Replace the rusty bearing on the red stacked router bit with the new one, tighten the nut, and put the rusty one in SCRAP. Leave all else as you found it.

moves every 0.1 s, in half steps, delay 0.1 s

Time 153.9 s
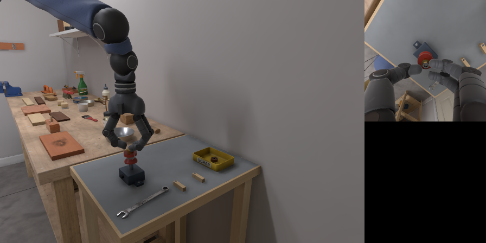C517 R457572415500600500600500501009t500484659i515515661m485515661e361444446

R500496497500460500500t500504500i500499500m500494500
Rt500499500i500500499m500494499
Rm500495500
Rt500501498i500497498m500500499
Rt500504498i500495498m500500499
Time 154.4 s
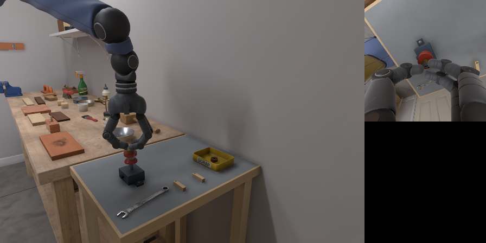C517 R458572415500600500598500518004t500486658i515515660m485509660e361445447

Rt500506497i500493497m500498498
R497498500500504500500
R494498500500528500500m500498499e509494495
R494498500500556500500
R493498501502578499500t500505497i500492497m500499499
R493498501500592500500e504486492
R494498502500598500500
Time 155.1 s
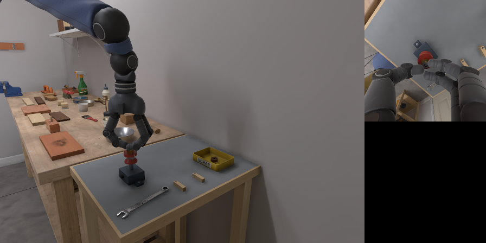C517 R457572415500600500598500482002t500486658i515515661m485507658e361443446

R494498502499596498500e502486490
R494498502499596498500
R495498504500594500500
R497498503500592500500e509486489
R498498504500592500500
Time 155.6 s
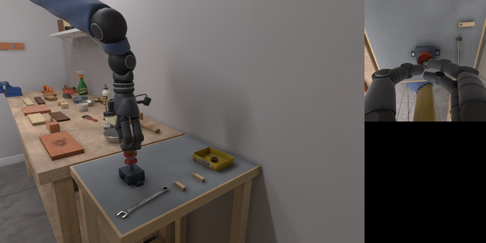C517 R456572417500600500538500408002t500486658i515514661m485506658e360437442

R500498503499592498500
R500498503499592498500e509486489
R503498503500594500500
R503498503500596500500
R503498500499598498500e514488488
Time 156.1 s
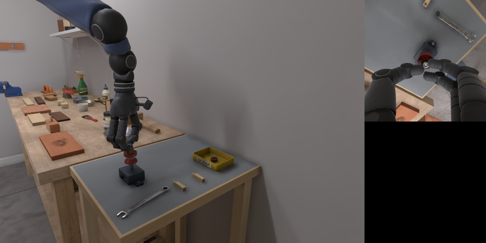C517 R456572418500600500462500408002t500486658i515514661m485506658e361434440

R503498500499596498500
R503498500502596499500
R504498499502598499500e521484485
R503498497500598500500
R505498496500596500500e521484485
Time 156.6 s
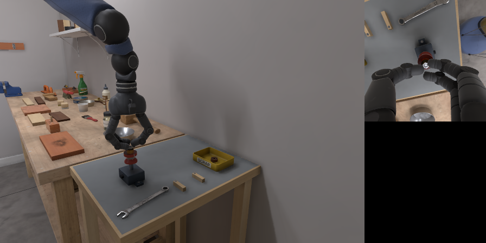C517 R458572419500600500403500475002t500486658i515514661m485506658e364429436

R505498496500596500500
R503498495499596498500e521484485
R502498496499596498500
R500498494500596500500
R500498494500596500500e523484481
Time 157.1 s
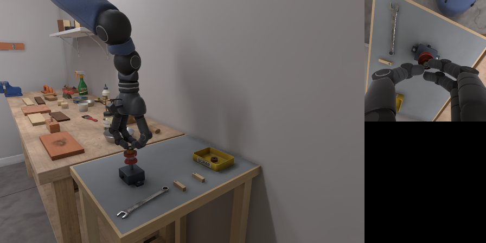C517 R459572418500600500421500561001t500486658i515514661m485506658e367423431

R499498493500598500500t500506497i500491495m500499500
R499498493499598498500
R498498494499596498500t500505498i500492496e517484480
R496498495500588500500t500502499i500496498
R496498495502576499500t500499500i500500501m500501500
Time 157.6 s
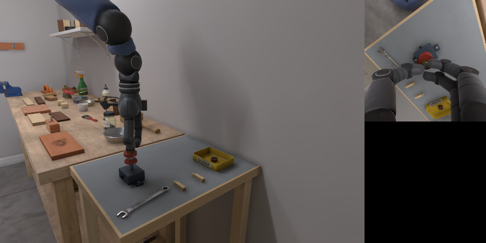C517 R460572417500600499500501600001t500486658i515514661m485506658e371418425

R497498497499548498500t500498500i500502500m500503500
R496496498500520500500t500497500i500504500m500504500
Rt500495500i500505500m500505500
Ri500503500m500508501
Rt500498500i500501499m500507502
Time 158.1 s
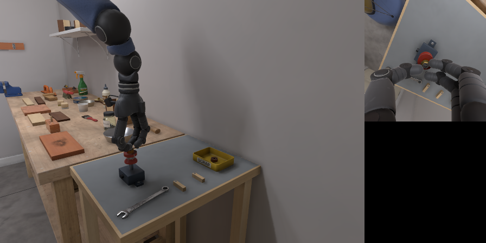C517 R459572416499600500538500593007t500483659i515517661m485509658e372416422

Ri500499499m500506502
R497498500500498500500
R498498501500478500500m500502501
R498496501500452500500
R500496503500428500500e500518518
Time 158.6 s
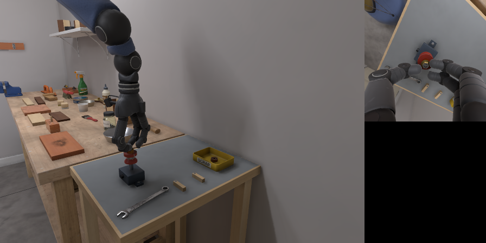C517 R459572416499600500531500595014t500481659i515518661m485517660e372416423

R500498503502412499500
R497498503502406499500
R495496504500404500500e494524524
R495496504500404500500
R497498503500404500500e497522521
